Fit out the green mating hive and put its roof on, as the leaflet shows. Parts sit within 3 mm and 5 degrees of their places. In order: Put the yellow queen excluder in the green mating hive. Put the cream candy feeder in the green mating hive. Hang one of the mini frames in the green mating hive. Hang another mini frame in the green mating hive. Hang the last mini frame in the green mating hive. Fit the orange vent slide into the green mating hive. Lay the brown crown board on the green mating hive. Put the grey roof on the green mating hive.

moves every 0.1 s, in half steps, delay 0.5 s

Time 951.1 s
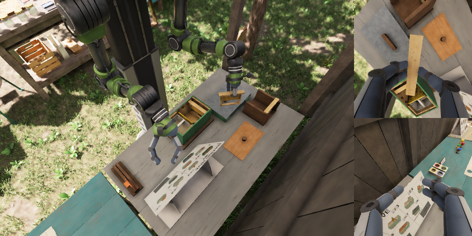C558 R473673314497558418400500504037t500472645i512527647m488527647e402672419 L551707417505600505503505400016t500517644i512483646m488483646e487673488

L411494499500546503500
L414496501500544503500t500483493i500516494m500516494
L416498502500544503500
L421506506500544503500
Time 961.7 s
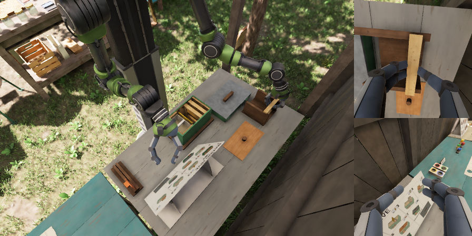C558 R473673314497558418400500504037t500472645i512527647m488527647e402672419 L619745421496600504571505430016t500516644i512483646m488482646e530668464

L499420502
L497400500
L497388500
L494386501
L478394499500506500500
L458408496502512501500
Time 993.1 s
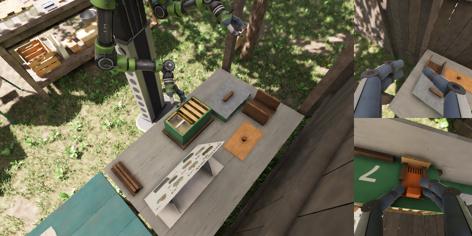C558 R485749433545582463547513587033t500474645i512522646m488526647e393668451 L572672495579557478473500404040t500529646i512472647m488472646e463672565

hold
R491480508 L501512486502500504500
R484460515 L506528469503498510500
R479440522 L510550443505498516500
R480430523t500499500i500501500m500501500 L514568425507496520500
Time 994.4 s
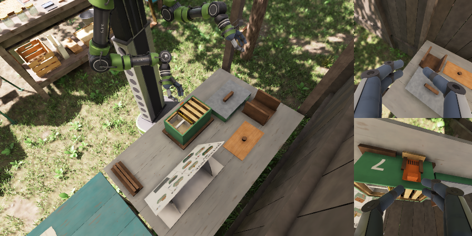C558 R482735437547581465549510587036t500473646i512526646m488526647e387665445 L575688479570569483475501403040t500529646i512472647m488472646e477674559

R525470494518526466500 L517582408505498526500
R525470494520526467500 L517582410506498525500
R523468492520528467500 L516580412506496525500
R524468491520528467500 L515578416506496525500
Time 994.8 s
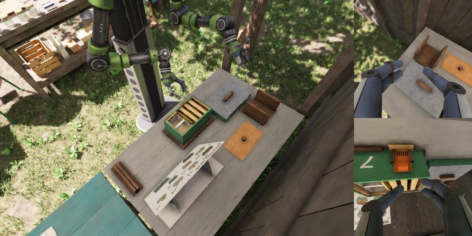C558 R487729438558574467559489580036t500473646i512526646m488526647e385664446 L578703463558580489477503403040t500529646i512472647m488472646e490674547

R523468490518528466500 L513564430504498521500
R521466488518526466500 L508548449502498517500
R520466487520526467500 L503528472
R517466488520528467500
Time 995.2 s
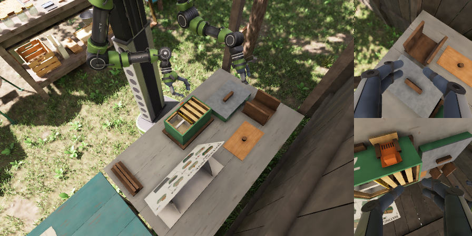C558 R492724437567565465566468568036t500473646i512526646m488526647e384664449 L581718447545589494479504402040t500529646i512472647m488472646e502670532

R517466488518528469500 L498502499
R517464488518528469500 L499498502
R516466485518528469500
R516466482520528467500
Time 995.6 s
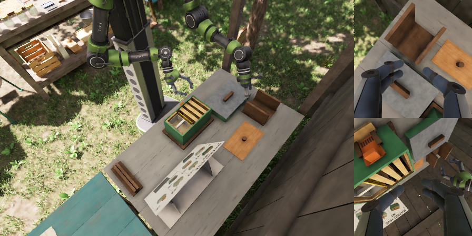C558 R497718434573555460568448552036t500473646i512526646m488526647e384664451 L583730433533594498480505402040t500529646i512472647m488472646e513662517

R516466482520528467500
R513466482520528470500
R510466483520528470500
R510466483520528470500
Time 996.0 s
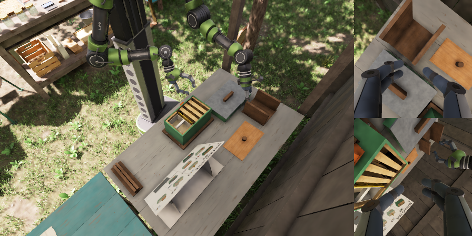C558 R500713432576546453563430534036t500473646i512526646m488526647e384664454 L583732432532595498480504402040t500529646i512472647m488472646e515660515

R510468483521528468500
R510468483521528468500
R508468483521528468500
R508470483520528470500
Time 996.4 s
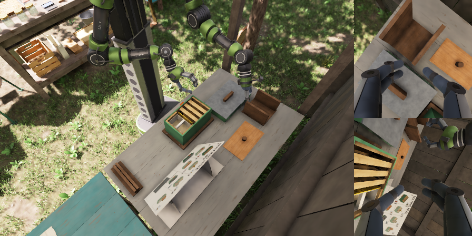C558 R503707428575537445552416515036t500473646i512526646m488526647e384665456 L583732432532595498480504402040t500529646i512472647m488472646e515660515

R508470483522528471500
R508470483522528471500
R506472482523528470500
R506472485523528470500
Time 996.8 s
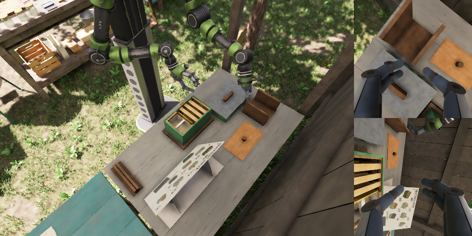C558 R505701424571531437537407495036t500473646i512526646m488526647e385665459 L583732432532595498480504402040t500529646i512472647m488472646e515660515

R506474485523528470500
R505472486523526470500
R505474486524526471500
R505474486524526471500
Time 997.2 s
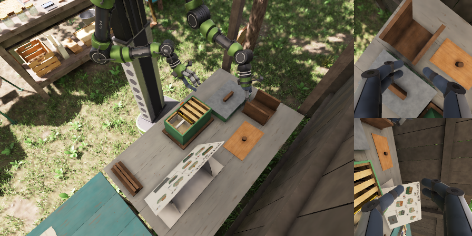C558 R506696421565528429517404478036t500473646i512526646m488526647e387666461 L583732432532595498480504402040t500529646i512472647m488472646e515660515

R507476488524526471500
R508476489526524469500
R508478489526524469500
R507478490527524470500
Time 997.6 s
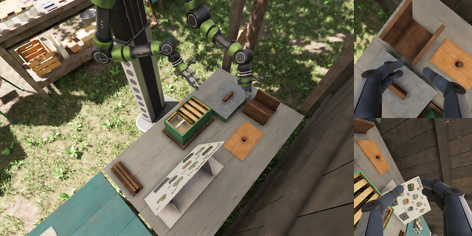C558 R507691417557527422495407464036t500473646i512526646m488526647e389667462 L583732432532595498480504402040t500529646i512472647m488472646e515660515

R509478492527524470500
R509478492527524470500
R509478494527522470500
R511478496527522470500
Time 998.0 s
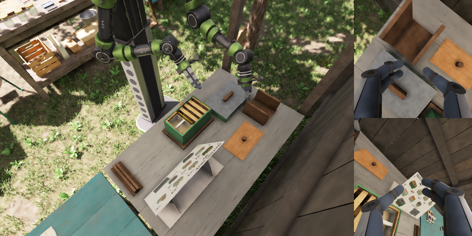C558 R508687415549529418472416453036t500473646i512526646m488526647e391668464 L583732432532595498480504402040t500529646i512472647m488472646e515660515

R512478497527522470500
R514478498529520472500
R514478498530520470500
R516478499530518470500
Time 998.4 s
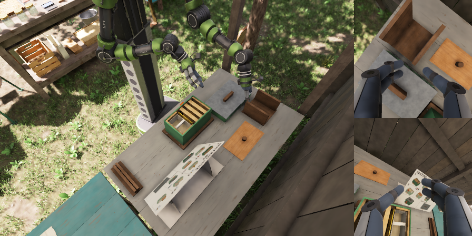C558 R510684413543535417451431446036t500473646i512526646m488526647e394669465 L583732432532595498480504402040t500529646i512472647m488472646e515660515

R518476499530518470500
R519476502532518471500
R519476502532516471500
R520476503530516473500
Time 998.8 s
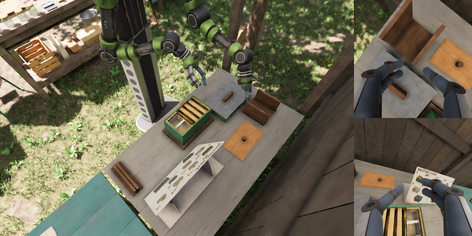C558 R512680412539541418433451444036t500473646i512526646m488526647e397670465 L583732432532595498480504402040t500529646i512472647m488472646e515660515

R518480503525512476500
R514482505520510480500
R508488503512506487500
hold
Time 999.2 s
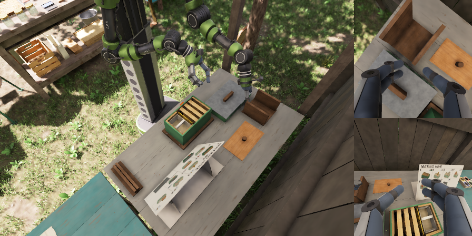C558 R515677411538550422420475446036t500473646i512526646m488526647e400671466 L583732432532595498480504402040t500529646i512472647m488472646e515660515

hold
hold
hold
hold
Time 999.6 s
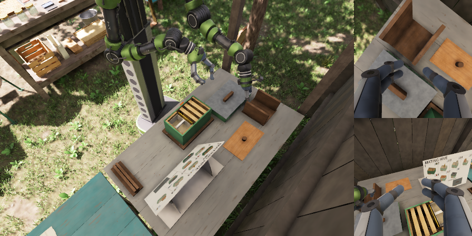C558 R519673411539556427414496450036t500473646i512526646m488526647e404672465 L583732432532595498480504402040t500529646i512472647m488472646e515660515

R498500503
R496500505
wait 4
B501496502
B502488504
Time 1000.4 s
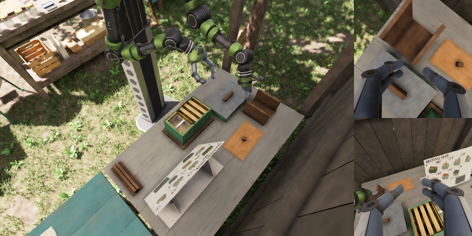C558 R519673412540557428413500451036t500473646i512526646m488526647e404672466 L583732432532595498480504402040t500529646i512472647m488472646e515660515

B503478508
B505469511
B507462513
B508455515
B509449518
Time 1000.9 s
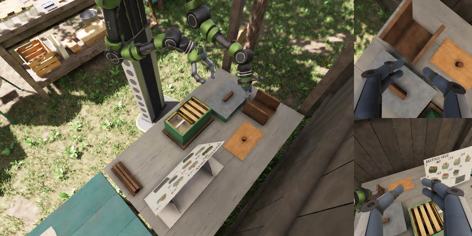C558 R519673412540557428413500451036t500473646i512526646m488526647e403672465 L583732432532595498481504402040t500529646i512472647m488472646e515660515

B510445520
B511442521
B511440521
B511438522
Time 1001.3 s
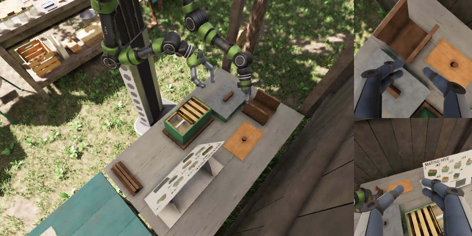C558 R518673403542557429414499448036t500473646i512526646m488526647e401672452 L581732425531595499484504401040t500529646i512472647m488472646e510660505

B511438522
B511440521
B510443520
B509447519
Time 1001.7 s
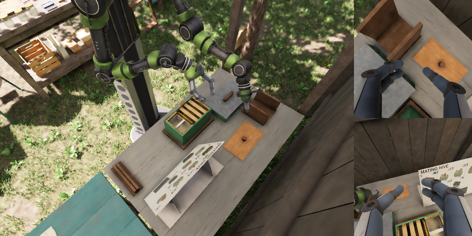C558 R516673384546557432418500443036t500473646i512526646m488526647e396672427 L578732410532595501489504401040t500529646i512472647m488472646e503660487

B508453517
B508459515
R500498507 B506466512
B504474509
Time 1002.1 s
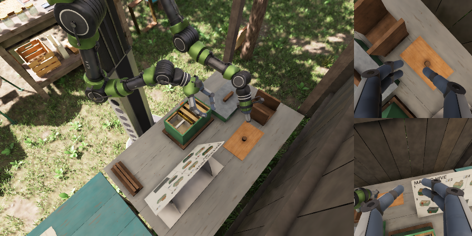C558 R515673364551557435422500438036t500473646i512526646m488526647e393672399 L576732394532595503496504400040t500529646i512472647m488472646e495660466

B503482506
B502491504
hold
hold
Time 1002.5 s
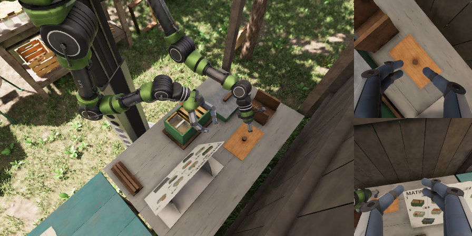C558 R516673347554557438425500434036t500473646i512526646m488526647e392672376 L574732381531595505501505400040t500529646i512472647m488472646e490661449

hold
hold
hold
hold
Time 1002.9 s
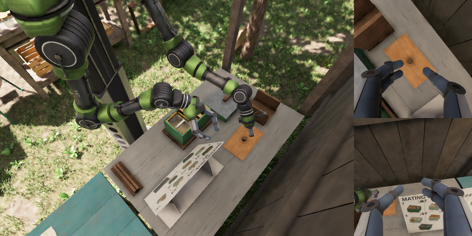C558 R516673341556557440426500432036t500473646i512526646m488526647e392672367 L574732375531595505503505400040t500529646i512472647m488472646e488661442

hold
hold
hold
hold
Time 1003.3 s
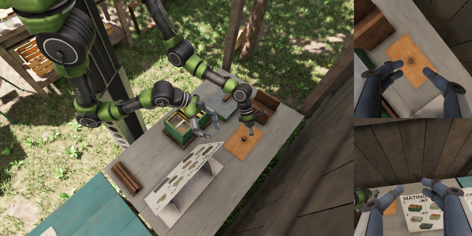C558 R517673343556557439426499432036t500473646i512526646m488526647e392672368 L574732377531595505504504400040t500529646i512472647m488472646e489661442

R498504503 L499504502
R499516502e503518500 L499516502e501516498
R497534500e503536500 L497534500e501534498
R497552500e502550501 L497550500e501548498
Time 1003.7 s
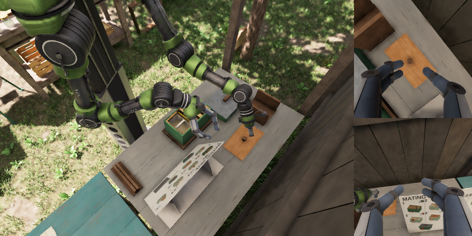C558 R516673342556557439426500432036t500473646i512526646m488526647e392672368 L574732376531595505503504400040t500529646i512472647m488472646e489660442

R499562502e497552500 L499562502e504550498
R499558502e500552500 L499556502e504550498
R499554502e502552501 L499554502e504550498
R499548502e503552500 L499548502e501550498
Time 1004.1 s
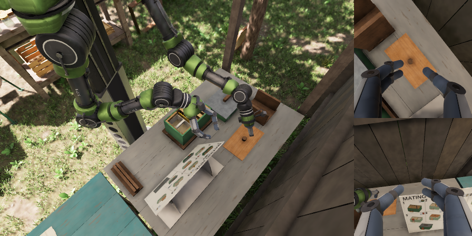C558 R516674342555557439426500432036t500473646i512526646m488526647e391672368 L574733376531595505503504400040t500529646i512472647m488472646e489661442

R498546503e503552500 L497548500e501550498
R499536502e507552500 L497536500e499552502
R499522502e507538500 L497522500e499538502
L499508502
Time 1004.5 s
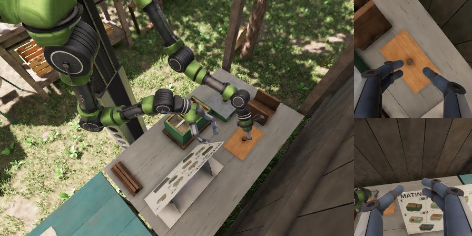C558 R517684342555557439426500432036t500473646i512526646m488526647e391681368 L574743376531595505503504400040t500529646i512472647m488472646e489669442

hold
R496500502
hold
hold
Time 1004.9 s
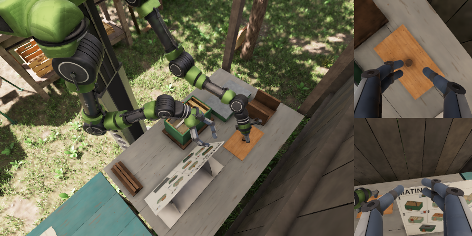C558 R517692342556557439426500432036t500473646i512526646m488526647e391690368 L574751376531595505503504400040t500529646i512472647m488472646e489678442

hold
L503508510
L505518516
L506524522
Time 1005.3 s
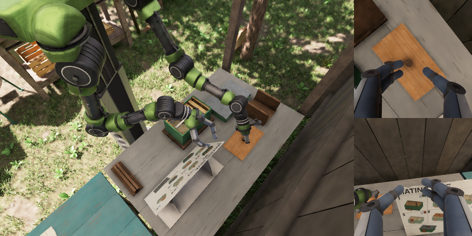C558 R517693342556557439426500432036t500473646i512526646m488526647e392692368 L574752376531595505503504400040t500529646i512472647m488472646e489681442

L506524522
L505516516
hold
hold
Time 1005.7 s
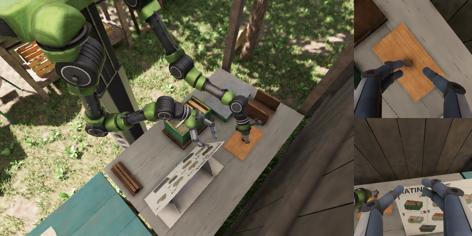C558 R516693342556557439426500432036t500473646i512526646m488526647e392692368 L575753377531595505503504400040t500529646i512472647m488472646e489681442

hold
hold
hold
hold
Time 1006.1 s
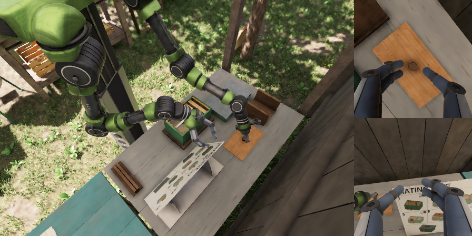C558 R516693342556557439426500432036t500473646i512526646m488526647e392692368 L576757380531595505503504400040t500529646i512472647m488472646e490681443

hold
L497498500
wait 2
L499518502
L499536502500500503500
L499544502
L499542502
L499538502
L497534500
L497520500
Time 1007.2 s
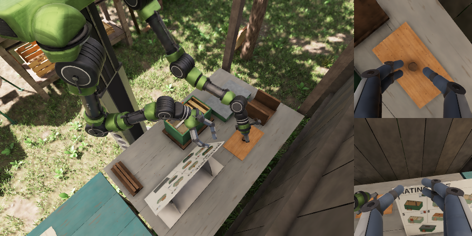C558 R516693342556557439426500432036t500473646i512526646m488526647e392692368 L576758380531595505503504400040t500529646i512472647m488472646e490681443

hold
hold
L498500503t500495500i500504500m500504500
Li500505500
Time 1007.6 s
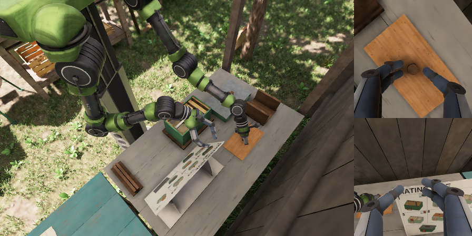C558 R517693342555557439426500432036t500473646i512526646m488526647e392692368 L576766380530595506503505400040t500529646i512472647m488472646e494678440

Lt500495500i500505500m500504500
Lt500495500i500505500m500504500
Lt500495500i500505500m500504500
Lt500495500i500505500m500504500
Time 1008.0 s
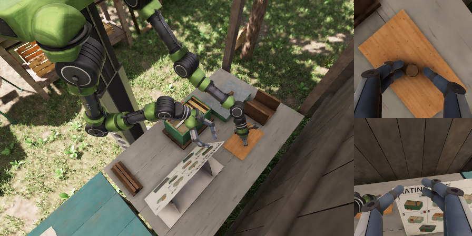C558 R516693342556557439426500432036t500473646i512526646m488526647e392692368 L576768380530595505503505400039t500529646i512472647m488473646e495676439

Lt500499500i500505500m500504500
Li500505500m500504500
Li500505500m500504501
Lt500498499i500501499m500499500
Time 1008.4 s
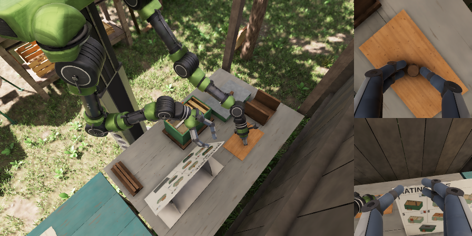C558 R516693342556557439426500432036t500473646i512526646m488526647e392692368 L576768380530595506503505400028t500522646i512479647m488475646e495676439

Lt500488496i500507497m500506498
Lt500479491i500514494m500514495
Lt500474487i500520491m500519493
Lt500477489i500521491m500515495
Li500522490
Lt500483493i500518493m500511497
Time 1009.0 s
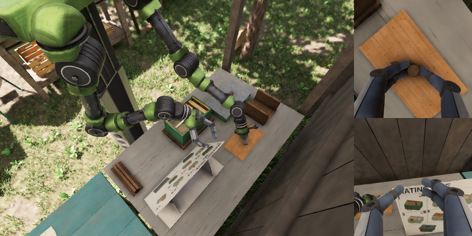C558 R516693342556557439426500432036t500473646i512526646m488526647e392692368 L576768380530595506503505400023t500521646i512484647m488478647e495676439

Lt500485495i500516494m500509498
Lt500485494
hold
L499488502
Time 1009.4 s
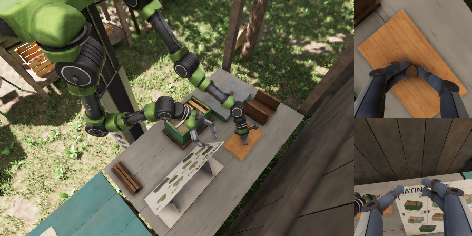C558 R517693342555557439426500432036t500473646i512526646m488526647e392692368 L576768380530595506503505400015t500516644i512485646m488482645e495676439

L499468502
L494444501
L484420505
L464408511
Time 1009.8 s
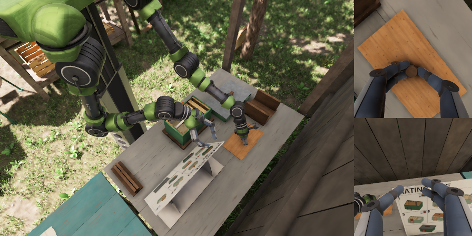C558 R516693342556557439426500432036t500473646i512526646m488526647e392692368 L576768380530595506503505400016t500516644i512485647m488483645e495676439

L442406521t500483492i500519492m500511496
L421414528t500480491i500521491m500513495
L408420533t500478489i500522489m500515494
L402424534
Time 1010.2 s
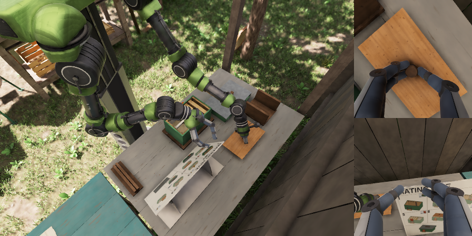C558 R517693342555557439426500432036t500473646i512526646m488526647e392692368 L576763380530595505503505400016t500516644i512485647m488482645e493678441

L400426533500502500500t500479490
L399430535i500522490
L395436537
L390448537502500501500
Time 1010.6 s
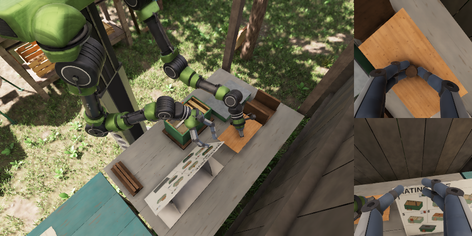C558 R516693342556557439426500432036t500473646i512526646m488526647e392692368 L566747383530595505503504400015t500516644i512485646m488482645e481686448

L387458538
L382472537
L381484539
L380496540
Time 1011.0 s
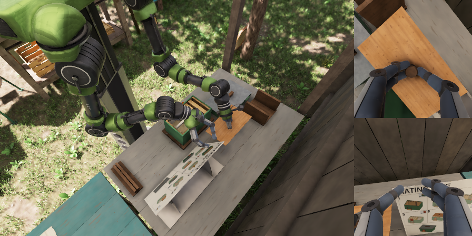C558 R516693342556557439426500432036t500473646i512526646m488526647e392692368 L548735389530595505502504400015t500515644i512485646m488482645e467692457

L380508540
L382516541502502501500
L383518540
L396518535
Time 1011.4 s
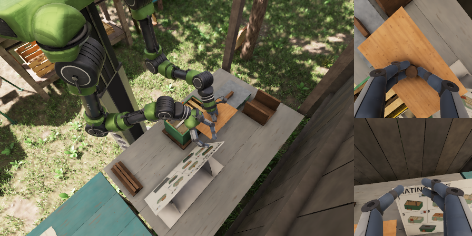C558 R516693342556557439426500432036t500473646i512526646m488526647e392692368 L529728396530595505503505400015t500515644i512485646m488482645e453695468

L417514528
L446510519
hold
hold
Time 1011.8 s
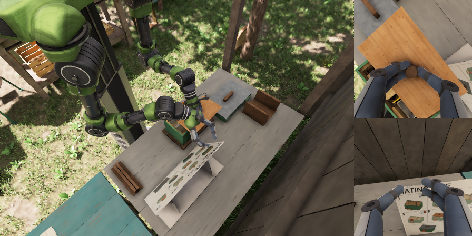C558 R516693342556557439426500432036t500473646i512526646m488526647e392692368 L508729403530595506502505400015t500515644i512485646m488482645e441694482

hold
hold
L497498500
L497500500499500502500
